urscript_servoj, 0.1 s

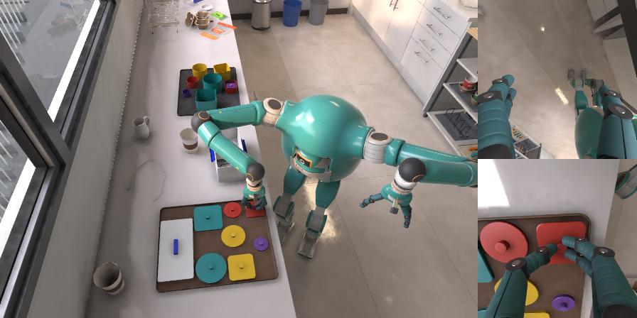R joints 117 68 -86 122 97 -79 -46, 428 -142 857, 0 0 -100, -57 82 0, 8, tips 0 -8 145, 12 15 146, -12 18 146. L joints 127 104 -66 121 -58 108 -38, 362 325 1064, 0 0 -100, 0 -100 0, 126, tips 0 75 145, 12 -74 147, -12 -74 147. Torso joints 383. Base. Camera 1127 167 2025, -58 -31 -75, -47 88 0
servoj([2.0398, 1.1837, -1.4989, 2.1277, 1.6852, -1.3726, -0.8064]) # right
rq_move(240) # right
set_thumb([0.000, -0.008, 0.145]) # right
set_index([0.012, 0.015, 0.146]) # right
set_middle([-0.012, 0.018, 0.146]) # right
servoj([2.2138, 1.8159, -1.1458, 2.1107, -1.0155, 1.8817, -0.6649]) # left
rq_move(0) # left
set_thumb([0.000, 0.075, 0.145]) # left
set_index([0.012, -0.074, 0.147]) # left
set_middle([-0.012, -0.074, 0.147]) # left
set_torso([0.383])
set_base([0.000, 0.000, 0.0000])

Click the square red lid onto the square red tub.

servoj([2.0348, 1.1830, -1.5012, 2.1268, 1.6839, -1.3681, -0.8084]) # right
rq_move(255) # right
set_thumb([0.000, 0.007, 0.137]) # right
set_index([0.012, 0.002, 0.142]) # right
set_middle([-0.012, 0.004, 0.142]) # right
servoj([2.2142, 1.8155, -1.1456, 2.1099, -1.0156, 1.8822, -0.6651]) # left
set_base([0.000, 0.000, -0.0002])
